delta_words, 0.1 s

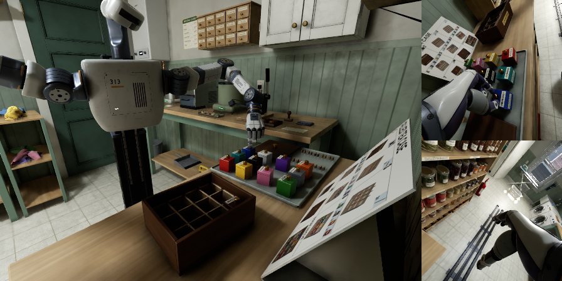R -495 21 318, 0 100 0, -57 0 -82, 96, tips 15 -12 123, 21 106 124, 4 106 125, -13 107 122, -28 104 102. L 171 300 825, 0 100 0, 11 0 99, 6, tips 15 -31 124, 15 -62 126, 6 -43 74, -10 -40 66, -21 -39 59. Base. Camera 376, 0 32 95, 100 1 0

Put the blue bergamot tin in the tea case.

R right 0 L down 4 tipaway 0 close 6t500496500i500506500m500500500r500500500l500500500 B500500500
